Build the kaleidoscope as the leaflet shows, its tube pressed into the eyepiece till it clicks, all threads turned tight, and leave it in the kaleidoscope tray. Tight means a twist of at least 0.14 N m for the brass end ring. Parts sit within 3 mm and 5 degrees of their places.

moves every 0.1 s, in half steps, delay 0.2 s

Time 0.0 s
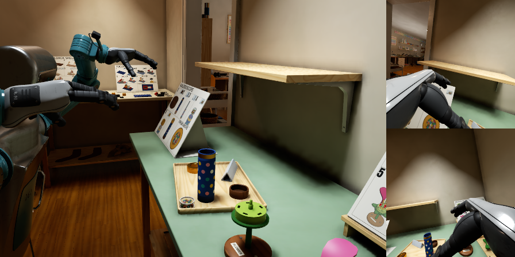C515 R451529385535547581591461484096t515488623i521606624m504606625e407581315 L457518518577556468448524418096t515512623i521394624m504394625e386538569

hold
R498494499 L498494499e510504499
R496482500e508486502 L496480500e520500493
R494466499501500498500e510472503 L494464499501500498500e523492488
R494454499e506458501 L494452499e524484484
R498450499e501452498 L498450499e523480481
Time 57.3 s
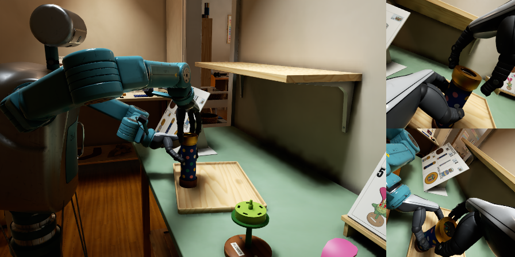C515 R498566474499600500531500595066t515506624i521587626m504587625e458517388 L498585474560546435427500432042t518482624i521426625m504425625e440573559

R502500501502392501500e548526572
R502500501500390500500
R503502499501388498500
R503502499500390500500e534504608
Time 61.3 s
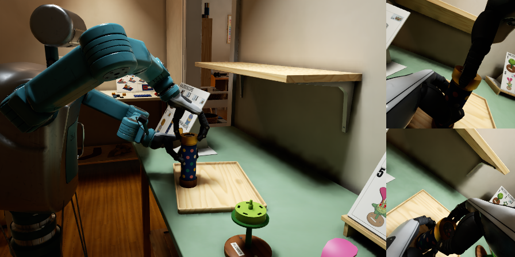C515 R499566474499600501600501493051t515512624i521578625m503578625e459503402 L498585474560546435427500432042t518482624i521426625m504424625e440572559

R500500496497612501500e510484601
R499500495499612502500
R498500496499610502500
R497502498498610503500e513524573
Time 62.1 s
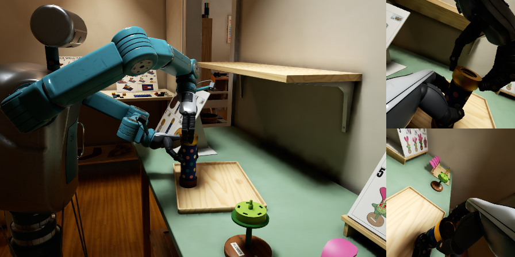C515 R499566473500600501479501402051t515512624i521578625m503578625e466504439 L498585474560546435426500432042t518482624i521426625m504425625e440573559

R497500501499538502500e481478536
hold
hold
R498500499502500501500
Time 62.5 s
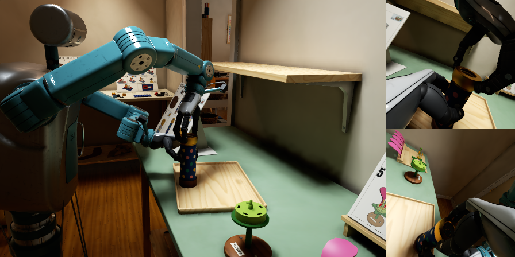C515 R498566473500600500451500413051t514512624i521577625m503578625e464502445 L498585474560546435426500432042t518482624i521426625m504425625e440572559

hold
hold
R501500503501500503500t501517498i499491499m501495499
R501500505t500506500i500497500m500498500
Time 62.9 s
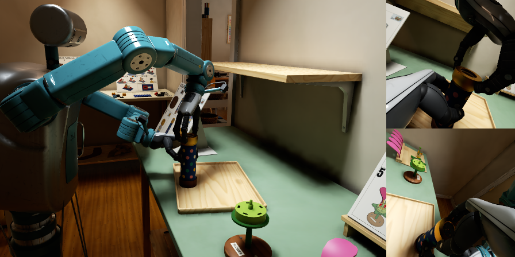C515 R498566473500600500451500413051t514512624i521577625m503578625e464502445 L498585474560546435426500432042t518482624i521426625m504425625e440572559

R501500505t500499500i500501500m500501500 Lt501477495m500508499
R501500505502496501500t500499500i500501500m500501500
R501500505502472501500t500498500i500501500m500502500
R501500503500444500500t500498500i500502500m500502500e488476493
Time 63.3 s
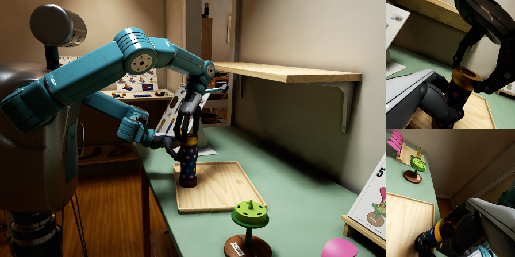C515 R499566473499600500451500413054t514511624i521579625m503579625e464502446 L498585474560546435427500432042t518482624i521425625m504424625e440572559

R501500503500418500500t500495500i500505500m500506500
R499500502500400500500i500508500m500507500
R499500502503394499500t501498500i500505500m501505500e489470440
R499500502503392499500
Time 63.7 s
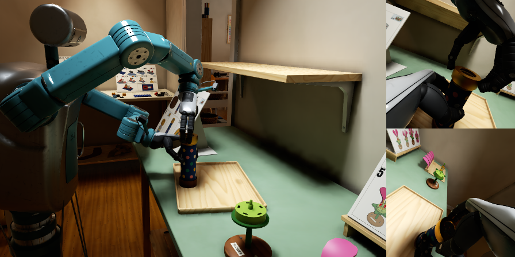C515 R499566474499600500506500400064t514506624i521585625m503585625e461496442 L498585474560546435427500432042t518482624i521426625m504424625e440572559

R499500502501392498500
R497500501500392500500
R498500499502392501500e486498401
R498500499502392501500
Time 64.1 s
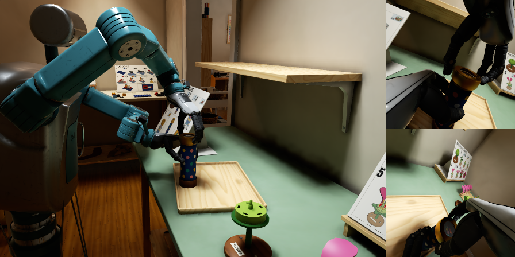C515 R498566474500600500570500429066t515506624i521587625m504587625e459493430 L498585474560546435427500432042t518482624i521426625m504424625e440572559

R498500499500390500500e493542385
R498500499500392500500
R500502496502396501500
R500502496502400501500
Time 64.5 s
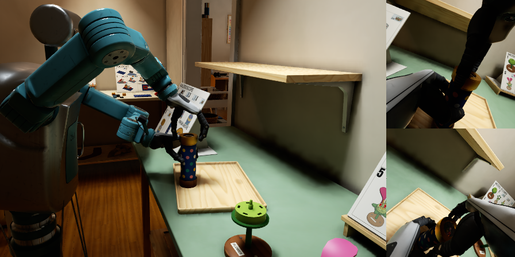C515 R498566474499600500600501502066t515506624i521587625m504587625e457496408 L498585474560546435427500432042t518482624i521426625m504424625e440572559

R502502497502406501500e488546442
R502502497502412501500
R501500498502416501500
R503502499502416501500
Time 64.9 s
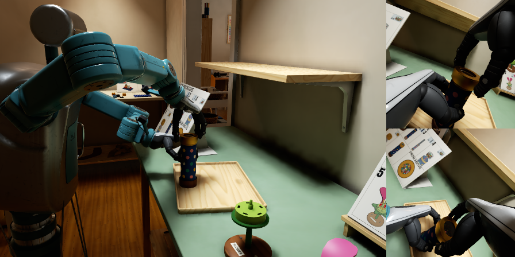C515 R497566474500600499573501568066t515506624i521587625m504587625e455507391 L498585474560546435427500432042t518482624i521426625m504424625e440572559

R504502498502416501500
R502502497502410501500
R501502498500398500500
R503502499501390498500e547526567
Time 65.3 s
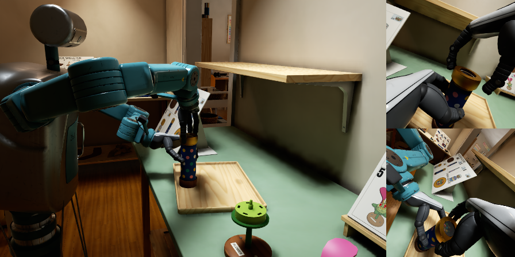C515 R498566473499600500519500598066t515506624i521587625m504587625e457517388 L498585474560546435427500432042t518482624i521426625m504424625e440572559

R503502499501388498500 L500502500499500502500
R502500501500390500500 Lt499477495
R502502501498390499500e538508608
R502500501498398499500
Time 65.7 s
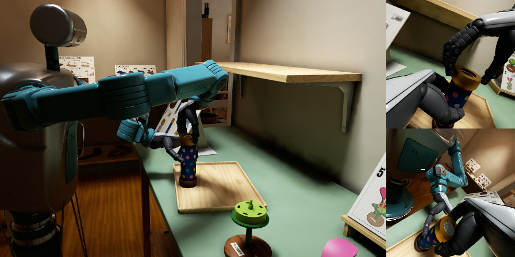C515 R498566473499600501435499576066t515506624i521587625m504587625e469525406 L498585474560546435427500432042t518482624i521425625m504424626e440572559

R503500499498412499500
R503502499497440498500
R500502500497472498500
hold
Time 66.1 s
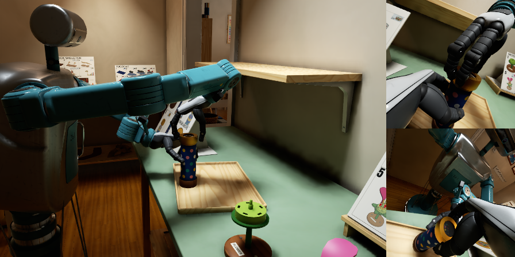C515 R498566473498600502404498527066t515506624i521587625m504587625e473526421 L498585474560546435427499432042t518482624i521426625m504424626e440572559

R501500498
Rt500502500i500499500m500499500
Rt500506500i500495500m500495500
R500500500498502499500
Rt500505500i500495500m500495500
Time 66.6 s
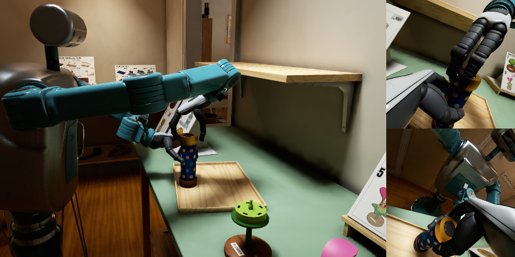C515 R498566473499600501402499520066t515506624i521587625m504587625e473526425 L498585474560546435427499432042t518482624i521426625m504424626e440572559

R500500500500502500500t500504500i500495500m500495500
R497500501t500504500i500495500m500495500
R496500500500504500500t500503500i500498500m500499500e500494493
R497500501t501511499i499495499m500498499e499492495
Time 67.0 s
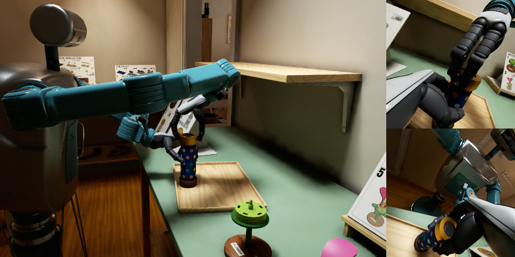C515 R498566473500600500402500522054t515512624i521582625m504581625e473526425 L498585474560546435427499432042t518482624i521426625m504424626e440572559

R497500501t501518498i499491499m500496499
R496500502500518500500t502520497i499490499m500495499
R498500503500544500500t502521497i500488499m500494499
R499502502502572501500m500494499
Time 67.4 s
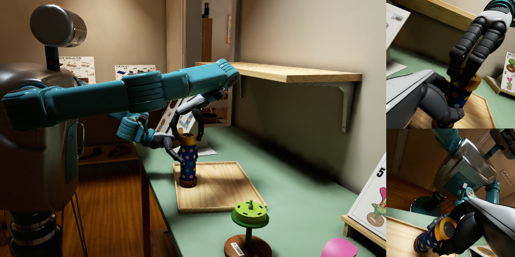C515 R497566473500600500403500523052t515513624i521580625m504580625e473525424 L497585474560546435427499432042t517482624i521426625m504424626e440573559

R501502503502596501500e478498408
R501500503501606503500t502520497
R501500505501610503500e460482407
R502502504500610500500
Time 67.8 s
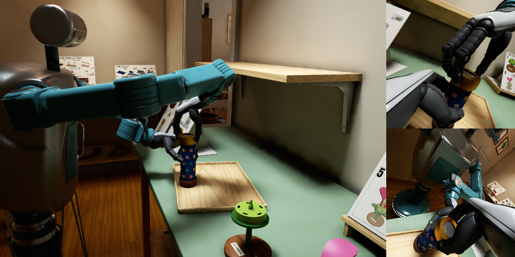C515 R497566474500600500433500574051t515513624i522579625m504579625e468525405 L497585474560546435427499432042t517482624i521426625m504424626e440572559

R503502502500610500500
R505500503502604501500e458460450 Le500500496
R505500503503594499500
R503500502503586499500e470442492
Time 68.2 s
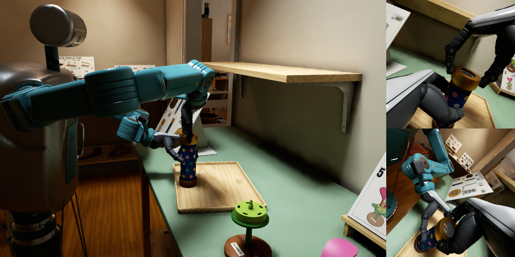C515 R498566474500600499497501600051t515513624i522579625m504579625e461520392 L498585474560546435427499432042t517482624i521425625m504424626e440572559

R503500502502584501500
R504502500499584502500e492456518
R504502500500588500500e507478527
R505502499500598500500
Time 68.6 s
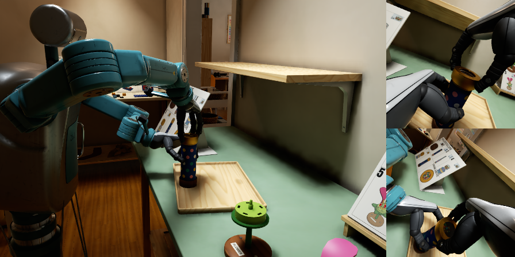C515 R498566475499600500559500581051t515513624i522579625m504579625e455509390 L498585474560546435427499432042t518481624i521425625m504424626e440572559

R505500499500606500500
R505500499498608499500
R506502497498610499500e521464598
R505502496497612501500
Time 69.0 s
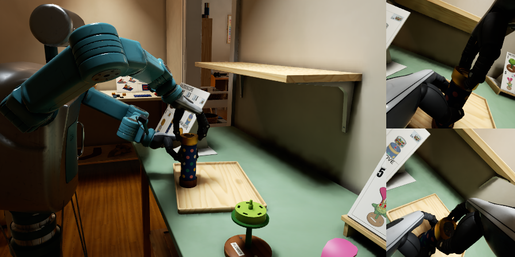C515 R499566474499600501599501513051t515513624i522579625m504579625e458500403 L498585474560546435427499432042t518481624i521425625m504424626e440572559

R503500495497612501500e517484605
R500502496497612501500
R499502495497612501500e508498593
R498502496499612502500
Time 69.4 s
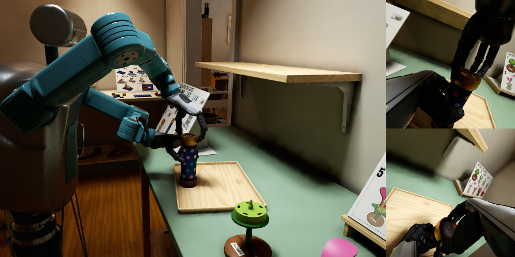C515 R499566474500600501578501437051t515513624i522579625m504579625e462497424 L498585474560546435427499432042t518481624i521425625m504424626e440572559

R498500496499612502500
R498502496498610503500e515532557
R495502497498604503500
R494502499498586503500e510526534
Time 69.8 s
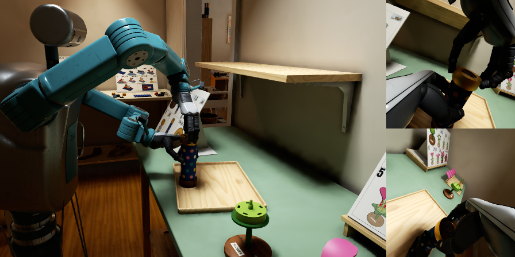C515 R499567473500600501507501400051t515513624i522579625m504579625e464500439 L498585474560546435426499432042t518482624i521425625m504424626e440572559

R496502500498568503500e490498541
R497500501499542502500e482484534
hold
hold
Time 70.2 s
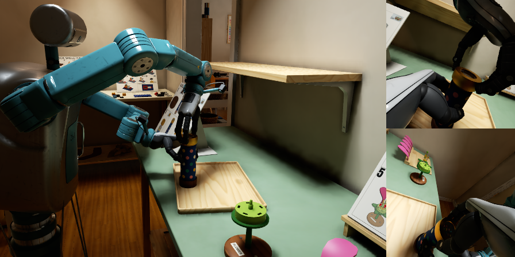C515 R498567472500600500455500411051t515513624i522579625m504579625e464502445 L497585474560546435426500432042t517482624i521426625m504424626e440572559

hold
R499500502t502516498i499491499m500496499 Lt501477495m500509498
R500500504t501506500i500497500m500498500
R501500505t500499500i500501500m500501500
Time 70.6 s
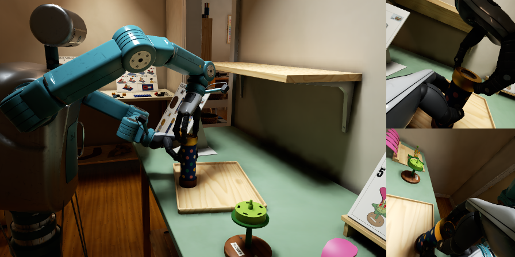C515 R498567473500600500448500414051t515513624i521579625m504579625e463501447 L497585474560546435426499432042t517482624i521426625m504424626e440572559

R500500507503496502500t500499500i500501500m500501500
R501502505502474501500t500499500i500502500m500502500e504502493
R501500503502446501500t500498500i500502500m500502500
R501500503502418501500t500495500i500505500m500505500
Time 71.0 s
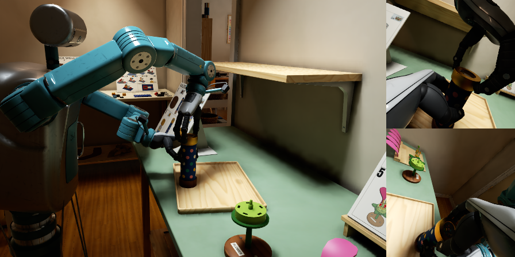C515 R499567474500600500455500411055t514511624i521581626m504581625e463501447 L498585474560546435427499432042t518482624i521425625m504424626e440572559

R499500502500400500500i500506500m500506500
R499502502500392500500t501497500i500504500e490472446
R499500502502392501500m500502500
R499500502503392499500
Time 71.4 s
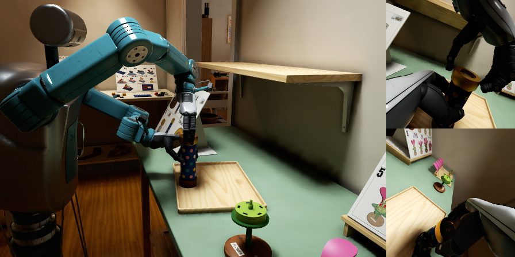C515 R499567474499600500523500403065t515506624i521587626m504587625e461495439 L497585474560546435427499432042t518482624i521426625m504424626e440572559

R497498501501392498500
R497500501500392500500
R497500501502392501500e485508399
R498500499502390501500
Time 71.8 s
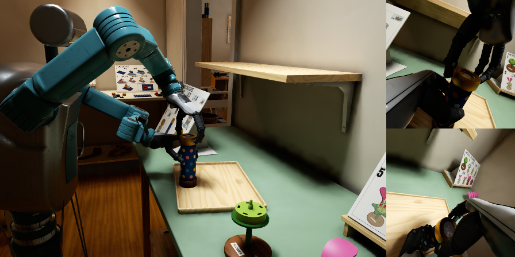C515 R498567474499600500586501450066t515506624i521587626m504587625e459493420 L497585474560546435427499432042t518482624i521426625m504424626e440572559

R499500497500390500500e482534392
R499502497502394501500
R499502497502398501500e482548415
R502502497503404499500
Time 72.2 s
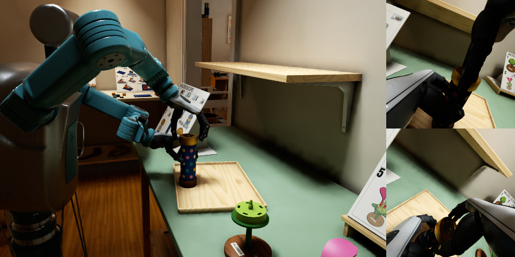C515 R498566474499600500596501528066t515506624i521587626m504587625e455500399 L497585474560546435427499432042t518482624i521426625m504424626e440572559

R504502498502412501500
R504502498502416501500e513568470
R502502497502414501500
R500502496502412501500
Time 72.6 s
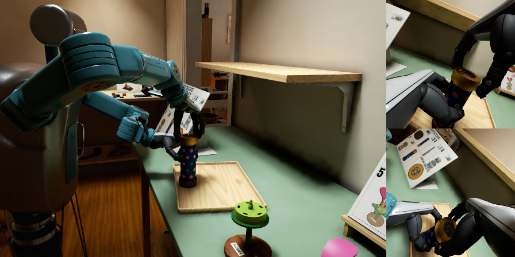C515 R498566474500600500563500578066t515506624i521587626m504587625e454507390 L497585474560546435427499432042t518482624i521426625m504424626e440572559

R501502498500406500500
R503502499500400500500
R503502499500394500500
R503502499500390500500e546518583
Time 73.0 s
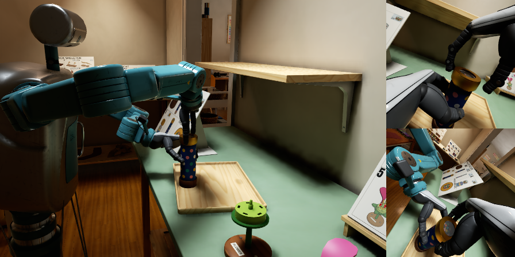C515 R498567473499600500501500600066t515506624i521587626m504587625e459520389 L498585474560546435427499432042t518482624i521426625m504424626e440572559

R503502499500390500500
R503500499500390500500
R502500501498400499500e526502601
R502500501498414499500
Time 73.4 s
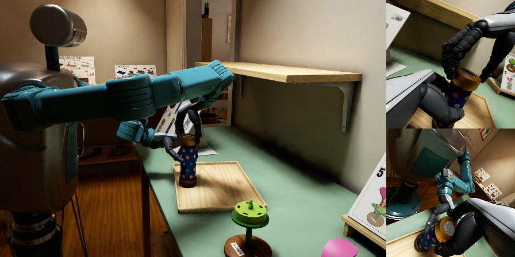C515 R498567473499600501429498570066t515506624i521587626m504587625e469525406 L498585474560546435427499432042t518482624i521426625m504424626e440572559

R502500501498442499500
hold
R501502498
R501502498497500498500
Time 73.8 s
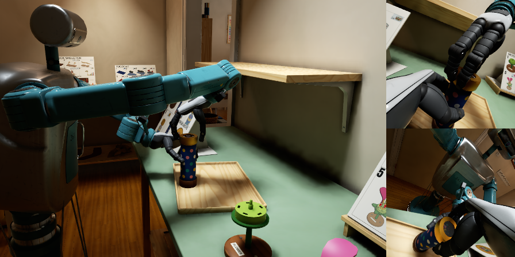C515 R498566473498600502403498524066t515506624i521587626m504587625e473526423 L498585474560546435427499432042t518482624i521426625m504424626e440572559

Rt500501500m500499500
Rt500505500i500496500m500495500
R500500500500502500500
Rt500505500i500496500m500495500
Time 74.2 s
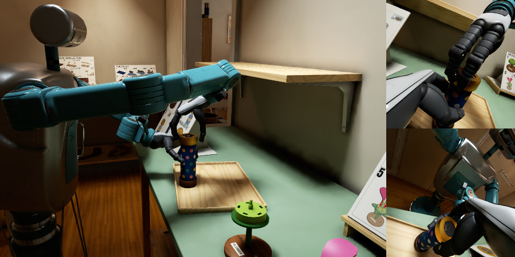C515 R498567473499600500403499524065t515506624i521587626m504587625e473526424 L498585474560546435427499432042t518482624i521426625m504424626e440572559

R500500500500502500500t500504500i500496500m500495500
R497500501500502500500t500504500i500495500m500495500
R496500500500504500500t500504500i500495500m501500500
R497500501t500502500i500499500m500499500
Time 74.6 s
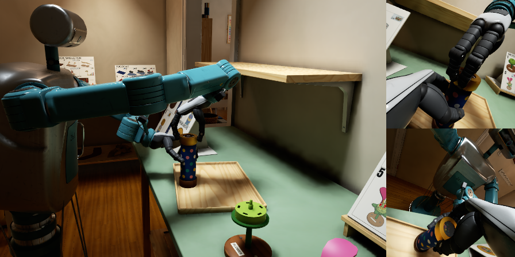C515 R498567473499600500403499525054t515512624i521581626m504581625e473526424 L498585474560546435427499432042t518482624i521426625m504424626e440572559

R497500501500502500500t501510499i500496499m500497499
R496500502500520500500t501517498i499492499m500494499e496492479
R499500502500546500500t502520497i499490498
R499500502500572500500t502521497i499489499m500493499
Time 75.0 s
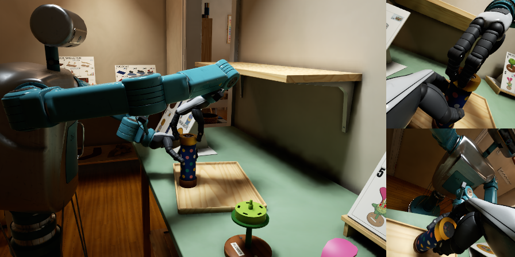C515 R497567474499600500404499529052t515512624i521579625m504579625e473526423 L497585474560546435427499432042t518482624i521426625m504425626e440572559

R501500503500592500500e477496412
R501500503500604500500
R502500504502606501500e460484409
R502500504502606501500
